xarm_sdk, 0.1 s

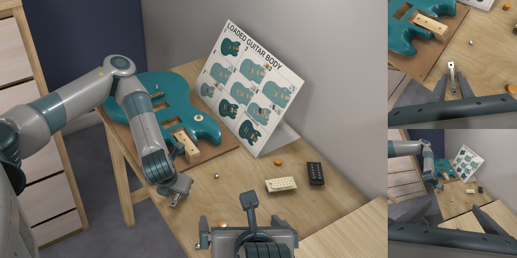R 551 -70 368, 14 73 -67, 98 -21 -3, 128. L 499 299 17, 25 34 -91, 81 -59 0, 33. Base. Camera 355 -528 1101, 16 70 -70, 97 -24 -1
right.set_servo_cartesian([551.1, -69.6, 368.4, -177.7, -48.0, 76.3])
right.set_gripper_position(850)
left.set_servo_cartesian([498.8, 298.9, 17.4, 180.0, -25.0, 53.8])
left.set_gripper_position(219)
base.move(0.0, 0.0, 0.0)

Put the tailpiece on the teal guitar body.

right.set_servo_cartesian([551.2, -69.8, 368.3, -177.6, -47.9, 76.3])
left.set_servo_cartesian([498.8, 299.3, 17.6, 180.0, -25.0, 53.8])
left.set_gripper_position(73)
